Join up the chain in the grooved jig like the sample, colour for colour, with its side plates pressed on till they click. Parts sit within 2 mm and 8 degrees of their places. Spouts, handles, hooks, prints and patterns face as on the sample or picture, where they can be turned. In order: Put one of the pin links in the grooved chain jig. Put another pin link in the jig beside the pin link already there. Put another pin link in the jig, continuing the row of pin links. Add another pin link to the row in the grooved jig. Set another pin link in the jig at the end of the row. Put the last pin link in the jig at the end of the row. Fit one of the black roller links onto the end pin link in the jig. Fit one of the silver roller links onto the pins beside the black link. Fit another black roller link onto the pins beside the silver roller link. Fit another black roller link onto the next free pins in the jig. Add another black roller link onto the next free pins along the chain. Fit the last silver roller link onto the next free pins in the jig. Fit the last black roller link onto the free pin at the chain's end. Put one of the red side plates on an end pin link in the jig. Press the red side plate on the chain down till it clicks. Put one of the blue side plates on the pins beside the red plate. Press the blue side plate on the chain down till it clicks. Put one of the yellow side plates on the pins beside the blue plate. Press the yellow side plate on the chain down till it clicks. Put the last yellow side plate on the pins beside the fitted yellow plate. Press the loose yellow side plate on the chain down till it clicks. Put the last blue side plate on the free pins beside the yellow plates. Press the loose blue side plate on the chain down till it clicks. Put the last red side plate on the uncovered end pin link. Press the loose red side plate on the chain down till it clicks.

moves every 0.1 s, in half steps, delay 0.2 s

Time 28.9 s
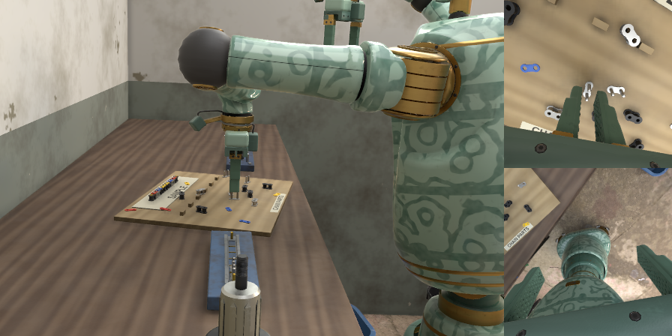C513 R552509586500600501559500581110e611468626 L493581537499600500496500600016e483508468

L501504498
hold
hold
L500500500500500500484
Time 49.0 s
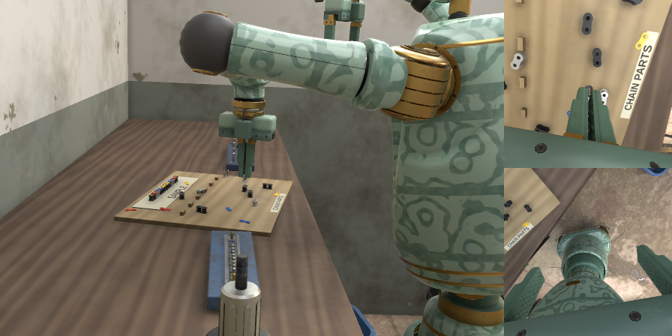C513 R552509586499600500559500581110e611468626 L498572530499600501597501478003e484502460

L497500391498488499500
L497500391498488499500
L496502388498488499500
L495502390498488499500
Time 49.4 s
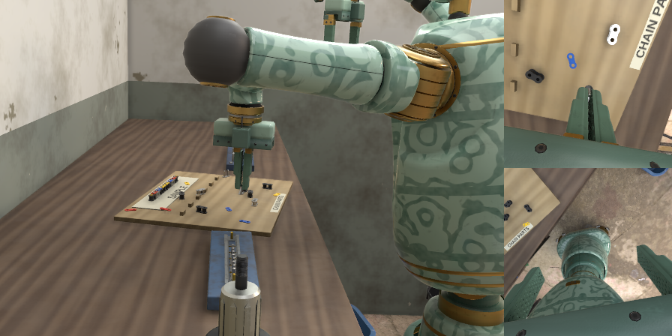C513 R552509586499600500559500581110e611468626 L497572506500600501599501487003e491506434

L495500390498488499500
L497500391497488501500
L497500391497488501500
L497500391498488499500
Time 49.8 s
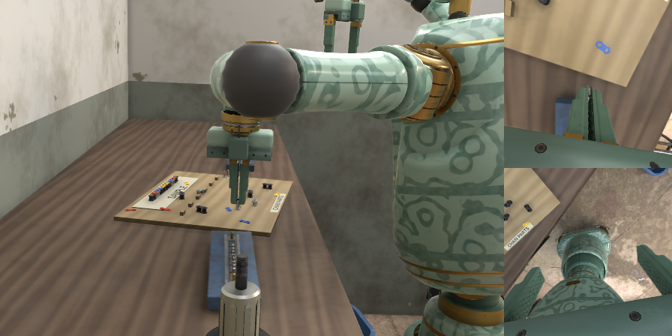C513 R552509586499600500559500581110e611468626 L496572480500600501600500497003e508513411

L496502395498488499500e605546439
L496510416498490499500
L498518442498494499500
L500524468497496501500
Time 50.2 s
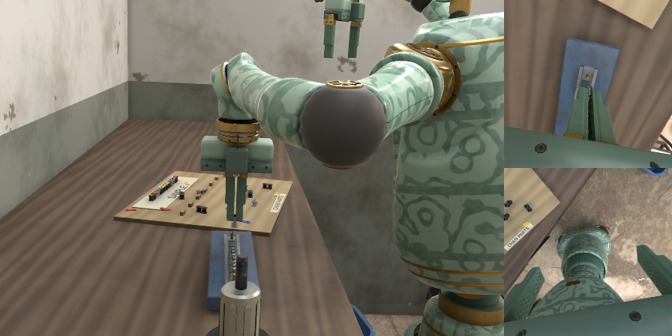C513 R553508586499600501559500581110e611467626 L496572461500600501600500504003e529522397

L500524488
L499514497
L500504500
hold
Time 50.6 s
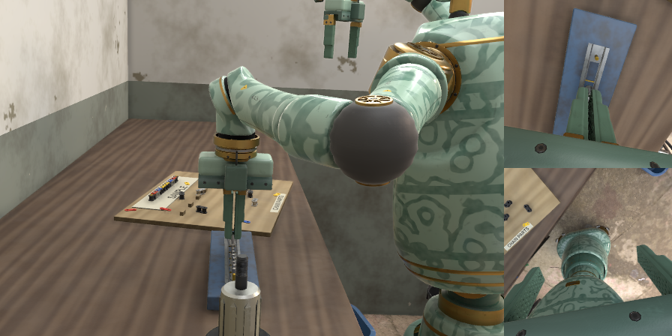C513 R552509586499600501559500581110e611468626 L495577457500600500600500506003e533524396

hold
L500504500
L499510502501500498500
L499510502
L500506500
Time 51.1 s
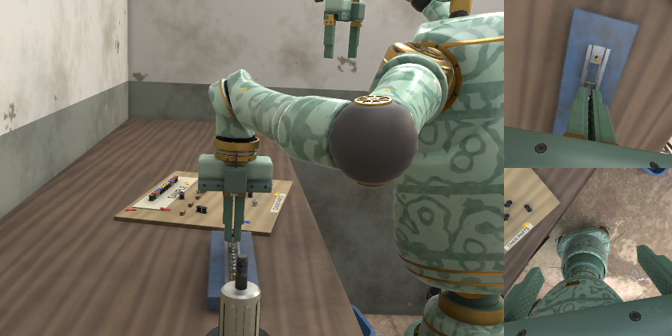C513 R552509586499600501559500581110e611467626 L495579458501600500600499506003e533524396

L504502497
L505502496
hold
hold
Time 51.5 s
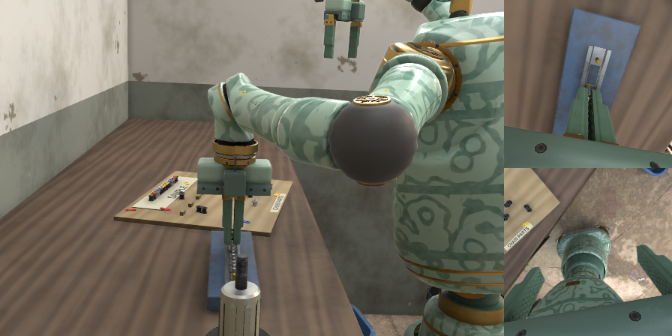C513 R553509586499600501559500581110e611468626 L495579457501600500600499506003e533524396

hold
L501500498500500500513
hold
hold
hold
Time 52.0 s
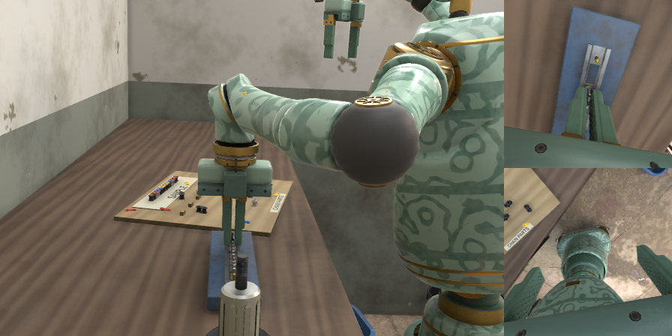C513 R552509586499600501559500581110e611468626 L496579457501600500600499506016e534524396

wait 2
L502488501
L503476504
L501476519500504500500
L498482537500506500500e459492516
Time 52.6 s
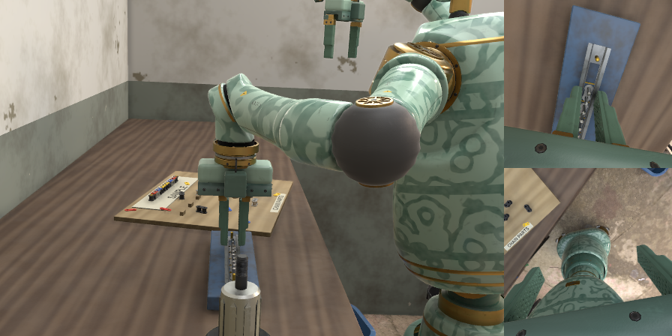C513 R552509586499600501559500581110e611467626 L496578457501600500600499506016e533523396

L495490563500510500500
L494496586500514500500
L496498598500516500500
L495498605500518500500
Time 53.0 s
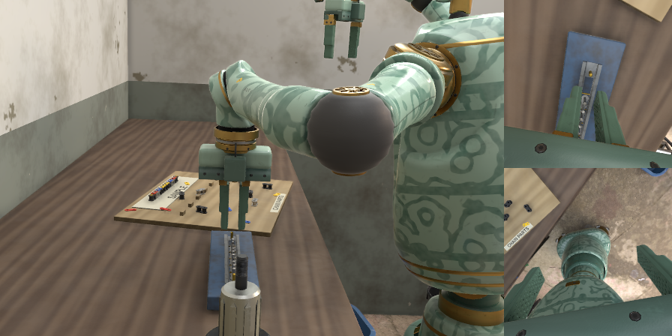C513 R552508586499600501559500581110e611468626 L495574468500600500600500499016e519518402

L494500606502518501500
L494500606502518501500
L495498605502518501500e429460603
L494498606502516501500
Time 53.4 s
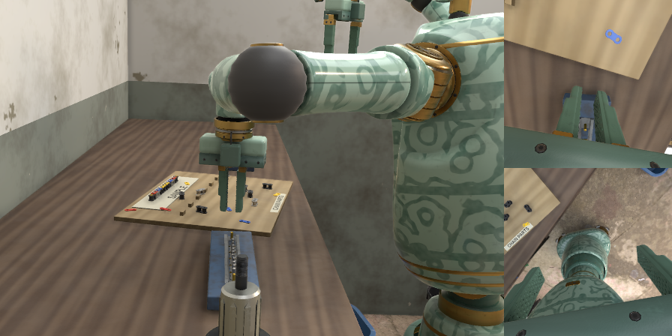C513 R552509586499600501559500581110e611468626 L493574493500600499599500485016e498509422

L494498606502516501500
L494498606503518499500
L494498606503518499500
L494498606502516501500
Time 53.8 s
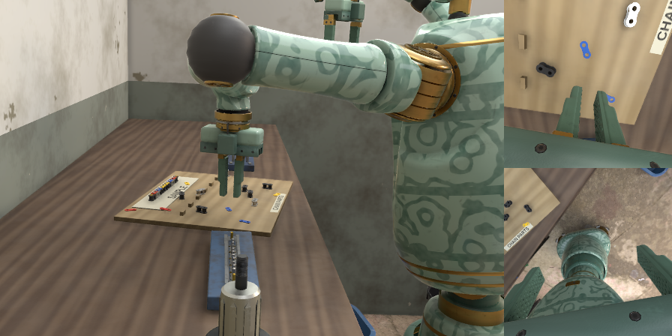C513 R552509586499600501559500581110e611468626 L492574513500600499597500474016e487502446

L494500606502518501500
L494500606502518501500
L492498605502518501500
L492498605502518501500
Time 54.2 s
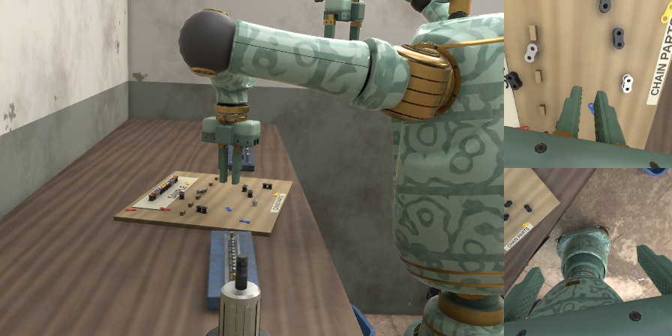C513 R552509586499600501559500581110e611468626 L490574536500600499592500461016e484502470

L492498605502516501500
L494500606502516501500
L494500606502518501500
L493500604503518502500
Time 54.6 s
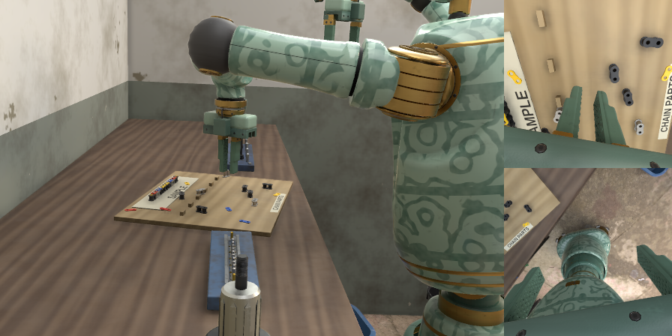C513 R552509586500600501559500581110e611468626 L489574562500600499586499448016e487505492

L492502592503516502500
L492506576502512501500
L494512547502508501500
L498518520
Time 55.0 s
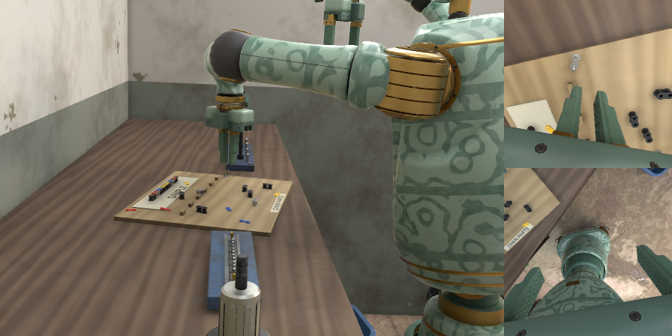C513 R552509586500600501559500581110e611468626 L488575580500600499580499439016e496510511

L497512505
hold
hold
hold
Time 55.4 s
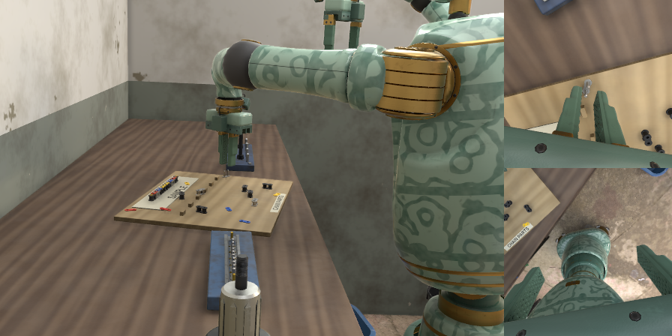C513 R552509586499600501559500581110e611468626 L487578585500600500578500438016e498512514

L500510500
L501520498499502502500
L501520498
L500516500
L500510500
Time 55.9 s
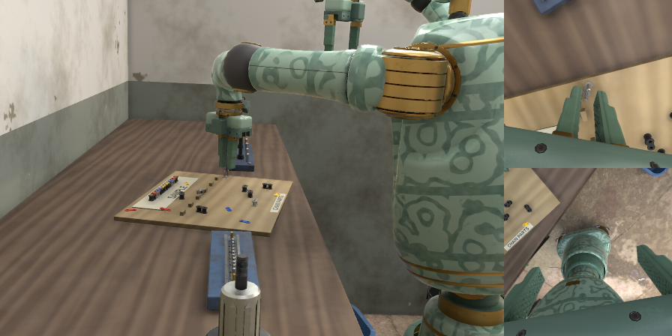C513 R552509586500600501559500581110e611468626 L487581585499600499578500437016e498514514

L501504498
hold
L498500499
Le502496501
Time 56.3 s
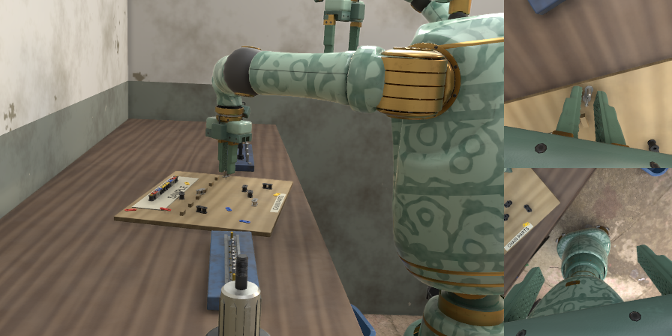C513 R552509586499600501559500581110e611468626 L487583585499600499577500437016e498515515

L500500500500500500484
L503498499
hold
hold
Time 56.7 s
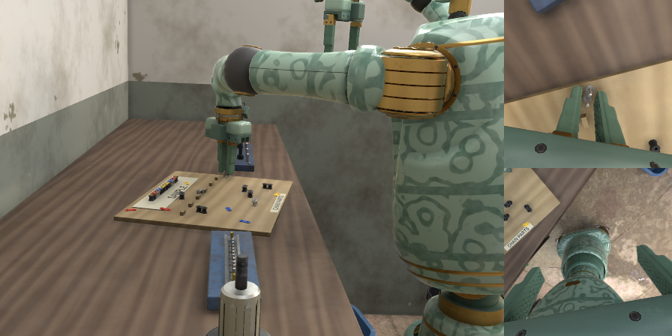C513 R552509586499600501559500581110e611468626 L487583585499600499578500437003e498515515

hold
hold
L500484500
L500470496500498500500
L503454479500494500500
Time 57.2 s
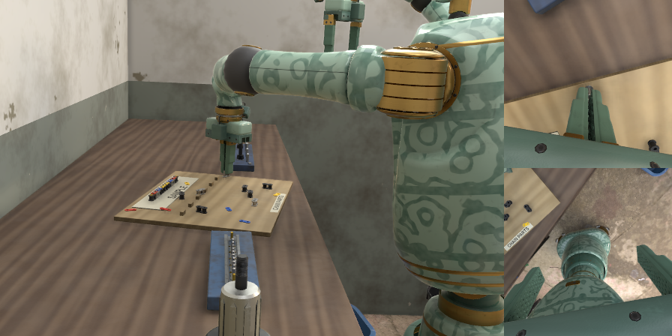C513 R552509586500600501559500581110e611468626 L487582585499600499578500437003e498514515

L504448459500490500500
L505462429500484500500
L506484403500482500500e456462402
L507496388499482497500
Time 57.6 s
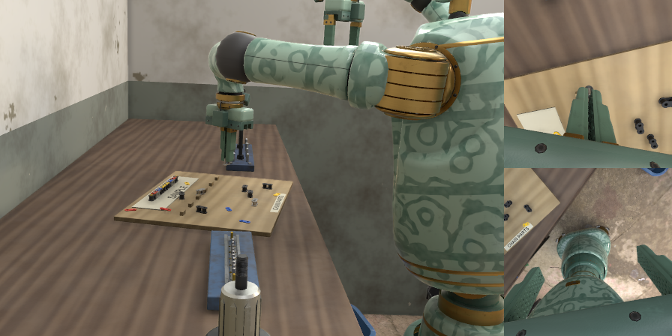C513 R553509586499600500559500581110e611468626 L488572574498600500583502445003e492507505

L509498384499482497500
L508500386498480499500
L508500386497480498500
L509500384497480498500
